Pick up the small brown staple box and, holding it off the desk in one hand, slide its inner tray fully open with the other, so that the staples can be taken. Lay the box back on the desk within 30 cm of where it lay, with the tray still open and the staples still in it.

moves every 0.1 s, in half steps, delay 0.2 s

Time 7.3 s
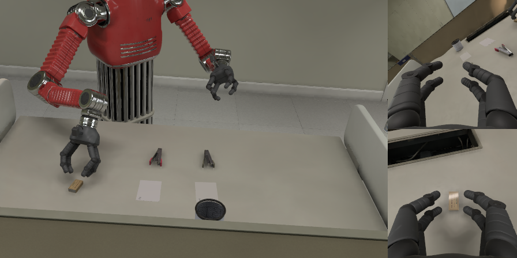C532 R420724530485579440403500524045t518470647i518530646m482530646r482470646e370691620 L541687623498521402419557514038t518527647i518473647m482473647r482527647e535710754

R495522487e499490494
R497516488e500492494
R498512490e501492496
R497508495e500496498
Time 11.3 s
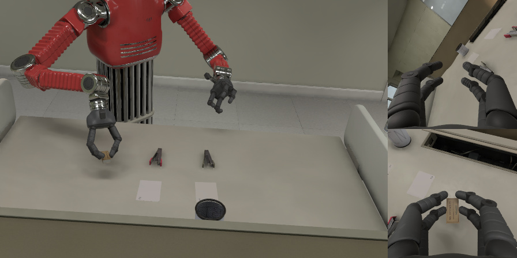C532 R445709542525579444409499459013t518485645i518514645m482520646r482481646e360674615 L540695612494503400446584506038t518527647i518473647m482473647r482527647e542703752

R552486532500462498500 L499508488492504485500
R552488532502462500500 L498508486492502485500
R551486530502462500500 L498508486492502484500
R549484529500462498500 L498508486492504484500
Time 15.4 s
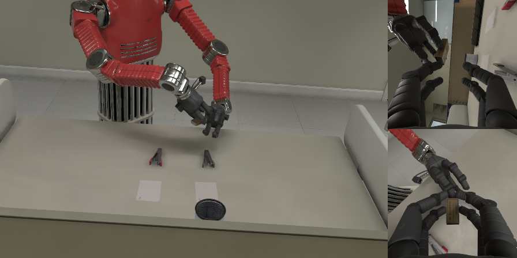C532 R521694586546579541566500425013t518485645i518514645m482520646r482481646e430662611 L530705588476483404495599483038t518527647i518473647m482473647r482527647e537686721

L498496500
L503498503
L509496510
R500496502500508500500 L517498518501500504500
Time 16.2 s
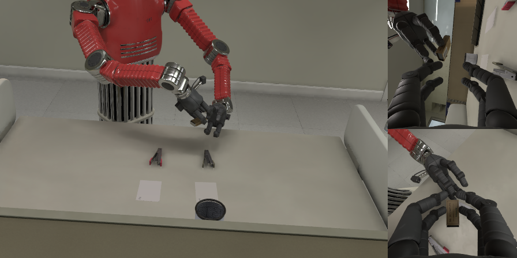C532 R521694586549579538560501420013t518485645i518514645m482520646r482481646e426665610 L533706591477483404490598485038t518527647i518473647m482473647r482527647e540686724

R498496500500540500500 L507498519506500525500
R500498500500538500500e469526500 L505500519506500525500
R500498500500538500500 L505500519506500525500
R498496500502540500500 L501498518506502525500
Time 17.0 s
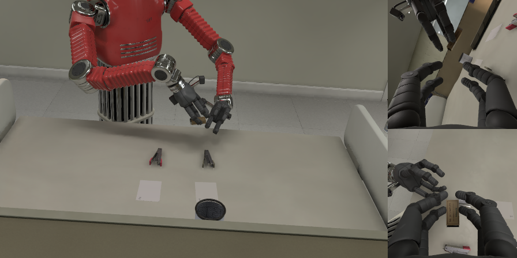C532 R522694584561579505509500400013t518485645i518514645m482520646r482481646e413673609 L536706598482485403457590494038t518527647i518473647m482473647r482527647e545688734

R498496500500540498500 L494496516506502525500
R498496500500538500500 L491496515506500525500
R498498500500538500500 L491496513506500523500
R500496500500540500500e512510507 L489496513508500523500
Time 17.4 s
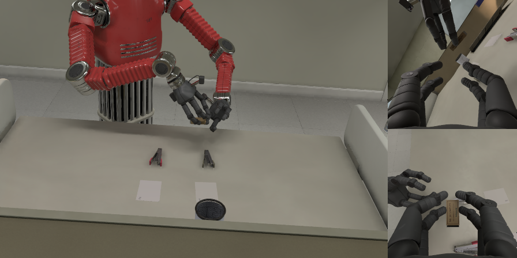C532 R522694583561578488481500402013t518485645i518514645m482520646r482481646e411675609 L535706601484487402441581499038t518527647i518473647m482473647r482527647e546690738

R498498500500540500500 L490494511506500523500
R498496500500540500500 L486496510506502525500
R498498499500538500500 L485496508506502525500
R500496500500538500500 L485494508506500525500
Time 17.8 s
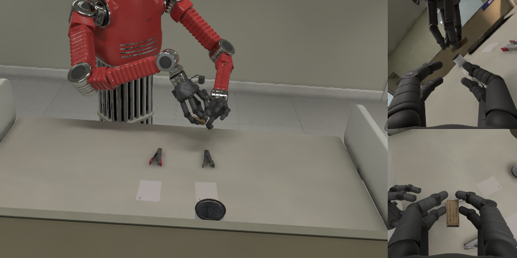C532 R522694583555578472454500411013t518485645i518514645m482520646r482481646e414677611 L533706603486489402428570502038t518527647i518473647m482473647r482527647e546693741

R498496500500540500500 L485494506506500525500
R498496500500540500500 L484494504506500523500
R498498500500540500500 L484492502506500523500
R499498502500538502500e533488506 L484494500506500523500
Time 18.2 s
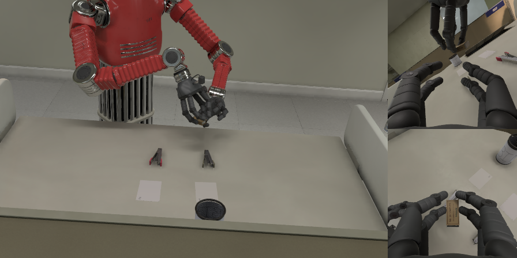C532 R521694582545578458431501428013t518485645i518514645m482520646r482481646e419677612 L530706604487491401417555506038t518527647i518473647m482473647r482527647e545696743

R498496500499538502500e528470497 L484492500506502525500
R498494500498540500500e525456494 L483492496506502525500
R496496501500540500500e528456495 L483494496506500525500
R498496500500538500500e530456496 L484492494506500523500
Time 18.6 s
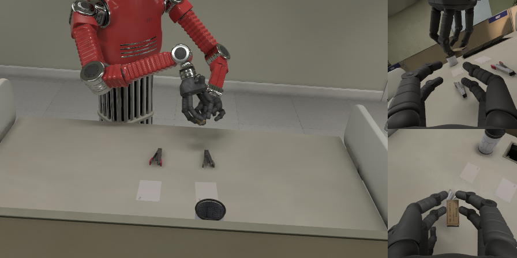C532 R521694581531579447414500449013t518485645i518514645m482520646r482481646e425672612 L527705604488494401408539509038t518527647i518473647m482473647r482527647e541700744

R498498500500538500500e533456500 L482494492508500523500
R498496500500538500500e536454503 L485490489506500523500
R496496501500538500500e536454505 L483492490506500525500
R497496503500540500500e539454509 L486492487506500525500
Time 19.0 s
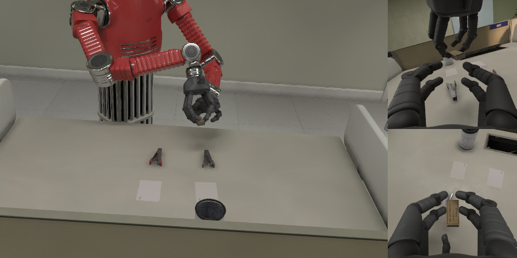C532 R520694581516578440403500475013t518485645i518514645m482520646r482481646e431663612 L524704602488497401403523511038t518527647i518473647m482473647r482527647e530709743

R498496500500538500500e538458513 L488494486506500523500
R499496502502532500500e532462512 L490492486505500519500
R497496503502522500500e523470509 L493494487503500514500
R496496501500512500500 L493494481502500508500
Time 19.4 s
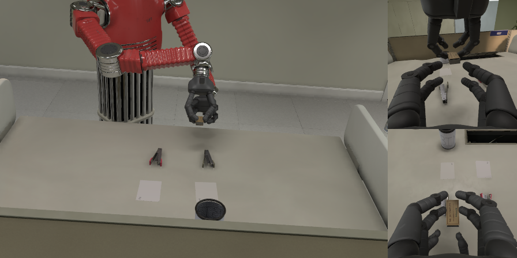C532 R519694581498578438400500503013t518485645i518514645m482520646r482481646e439654614 L521703600488499401401505512038t518527647i518473647m482473647r482527647e522713739

L496494476
L496496476
L497498480
L496496484
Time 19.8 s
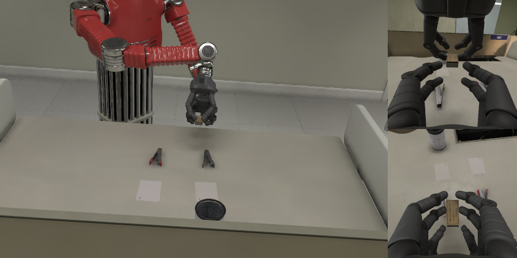C532 R519694581494578438401500511013t518485645i518514645m482520646r482481646e440652615 L520703595488500401401500512038t518527647i518473647m482473647r482527647e521711735

L496496491
L497496495
hold
hold
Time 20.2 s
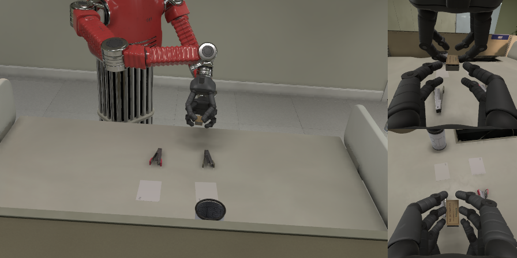C532 R519694581494579438401500510013t518485645i518514645m482520646r482481646e440652615 L520703592488500401401500512038t518527647i518473647m482473647r482527647e521709732

hold
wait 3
L498498500496500499500e506498500
L499500502494500500500e511496503
L500504502492498502500e484510500
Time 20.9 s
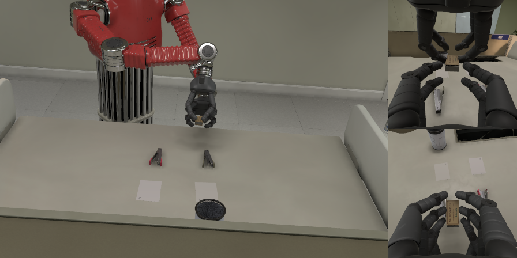C532 R519694581494579438401500510013t518485645i518514645m482520646r482481646e440652615 L519703592488499401401500512038t518527647i518473647m482473647r482527647e521709732

L499504504490498501500e446526497
L497502505488500501500
L499498504490500501500e434526490
R500498502 L501500504494498500500
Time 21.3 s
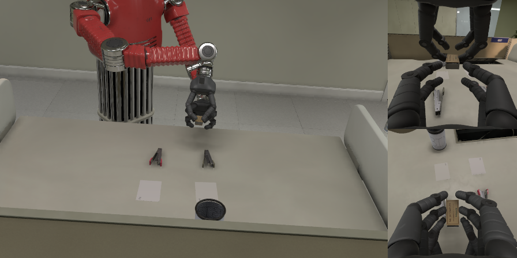C532 R518694581494579438401500510013t518485645i518514645m482520646r482481646e440652615 L520704592489492401401500511038t518527647i518473647m482473647r482527647e514713732

hold
hold
hold
hold
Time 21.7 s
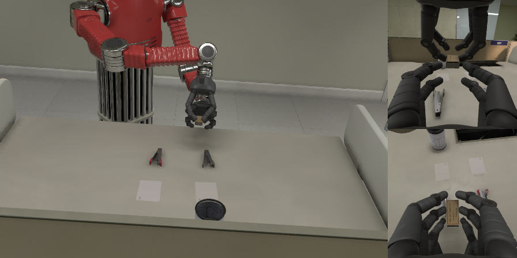C532 R519694581494579438401500510013t518485645i518514645m482520646r482481646e440652615 L520704593490490401401500510038t518527647i518473647m482473647r482527647e508715731

Lt500499500i500501500m500501500r500499500
Lt500496500i500504500m500504500r500496500
Lt500492500i500508500m500508500r500492500
Lt500490500i500510500m500510500r500490500
Lt500498499i500503499m500503499r500497499
Lt500493497i500511496m500511496r500489496
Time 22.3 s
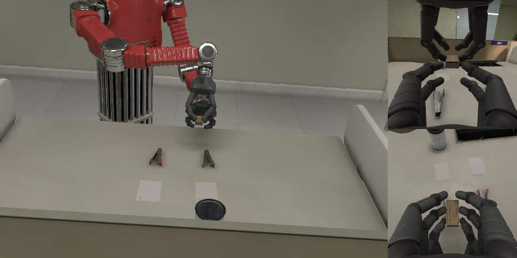C532 R519694581494579438401500510013t518485645i518514645m482520646r482481646e440652615 L520704593490490401401500510027t518521647i518478647m482478647r482522647e508715731

Lt500484493i500523490m500521490r500479490
Lt500477490i500532485m500530485r500470485
Lm500522489r500478489
Lt500478490i500531485
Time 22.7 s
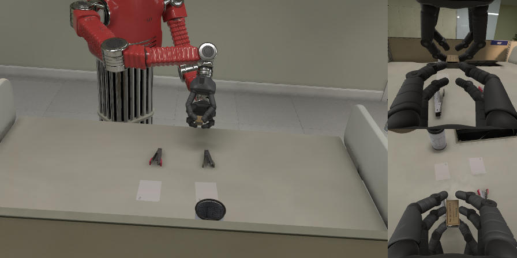C532 R519694581494579438401500510013t518485645i518514645m482520646r482481646e440652615 L520704593490490401401500510020t518518646i518482646m482494641r482506641e508715731

hold
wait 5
L499496502
L500496506
L500498508
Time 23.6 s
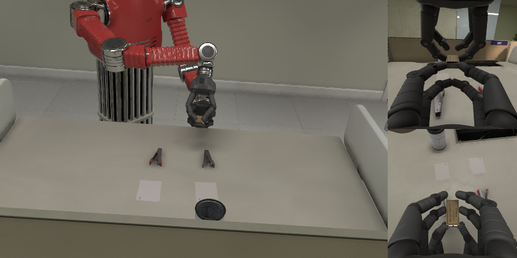C532 R519694581494579438401500510013t518485645i518514645m482520646r482481646e440652615 L520704593490490401401500510019t518517646i518482646m482495641r482505641e508715731

L500498508
hold
hold
hold
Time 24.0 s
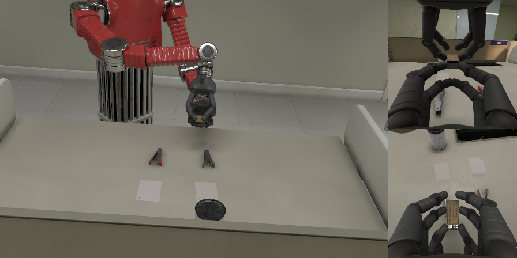C532 R519694581494579438401500510013t518485645i518514645m482520646r482481646e440652615 L520704594490490401401500510019t518517646i518482646m482495641r482505641e509715732

hold
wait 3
L501494510502500500500
L501494518506500500500
L502494524508500500500
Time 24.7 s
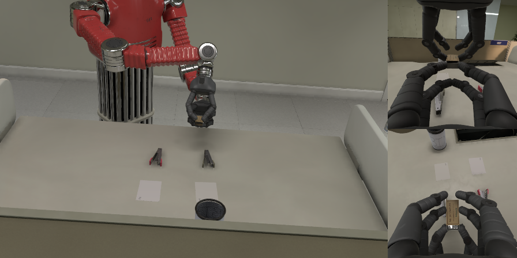C532 R519694581494579438401500510013t518485645i518514645m482520646r482481646e440652615 L520704594490490401401500510019t518517646i518482646m482495641r482505641e510715733

L500492525508502498500
L498492525506502499500e519502524
L500492525506500500500e508506523
L502492524508500500500e499510519
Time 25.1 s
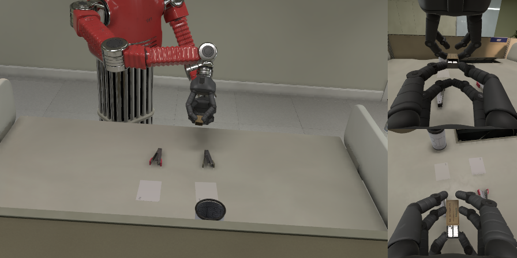C532 R519694581494579438401500510013t518485645i518514645m482520646r482481646e440652615 L521704599489496401401500511019t518517646i518482646m482495641r482505641e517715738

L501492520e491510513
L501494512504500499500e491506506
hold
L499496502
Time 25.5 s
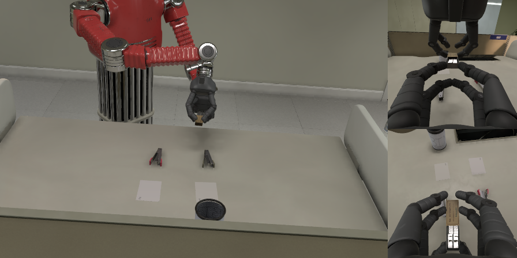C532 R519694581494579439401500510013t518485645i518514645m482520646r482481646e440652615 L521703603489500401401500511019t518517646i518482646m482495641r482505641e515717741

hold
hold
hold
hold
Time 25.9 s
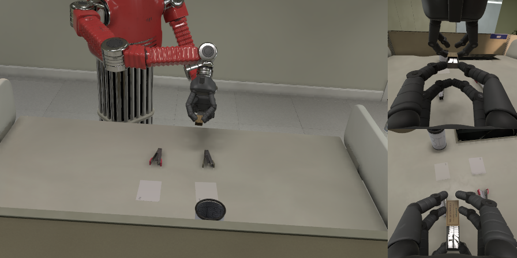C532 R519694581494579439401500510013t518485645i518514645m482519646r482481646e440652615 L521703603489500401401500511019t518517646i518482646m482495641r482505641e515717741

hold
hold
Rr500505498
hold
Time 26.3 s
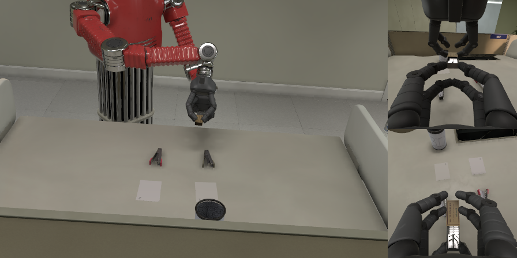C532 R519694581494579439401500510013t518485645i518514645m482519646r482481646e440652615 L521703603489500401401500511019t518517646i518482646m482495641r482505641e515717741

hold
hold
hold
hold
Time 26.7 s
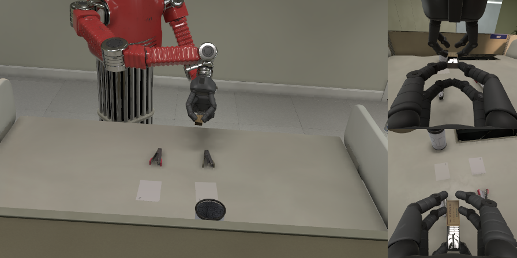C532 R519694581494579438401500510013t518485645i518514645m482519646r482481646e440652615 L521703603489500401401500511019t518517646i518482646m482495641r482505641e515717741

hold
hold
hold
hold
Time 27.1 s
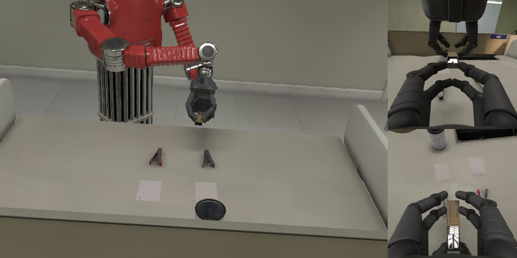C532 R519694581494579438401500510013t518485645i518514645m482518646r482481646e440652615 L521703603489500401401500511019t518517646i518482646m482495641r482505641e515717741

hold
hold
hold
hold
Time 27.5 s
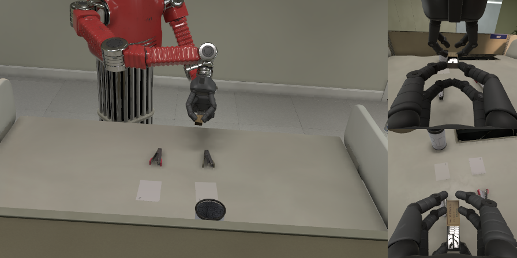C532 R519694581494579438401500510013t518485645i518514645m482518646r482481646e440652615 L521703603489500401401500511019t518517646i518482646m482495641r482505641e515717741

hold
hold
hold
hold
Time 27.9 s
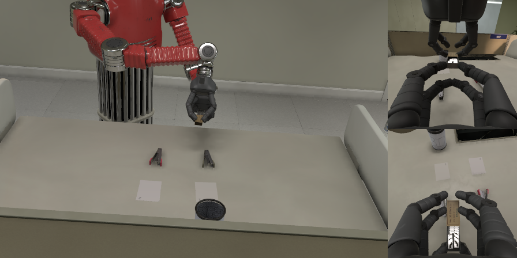C532 R519694581494579438401500510013t518485645i518514645m482518645r482482646e440652615 L521703603489500401401500511019t518517646i518482646m482495641r482505641e515717741

hold
hold
hold
hold
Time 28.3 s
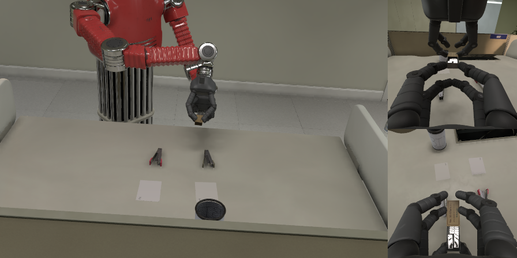C532 R519694581494579438401500510013t518485645i518514645m482518645r482482646e440652615 L521703603489500401401500511019t518517646i518482646m482495641r482505641e515717741

hold
hold
hold
hold
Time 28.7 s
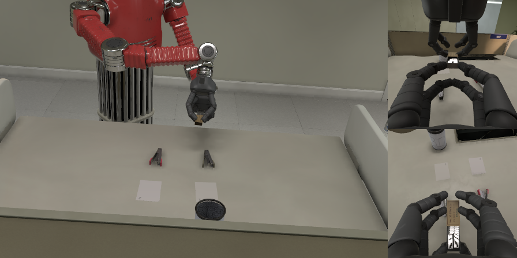C532 R519694581494579438401500510013t518485645i518514645m482518645r482482646e440652615 L521703603489500401401500511019t518517646i518482646m482495641r482505641e515717741

hold
hold
hold
hold
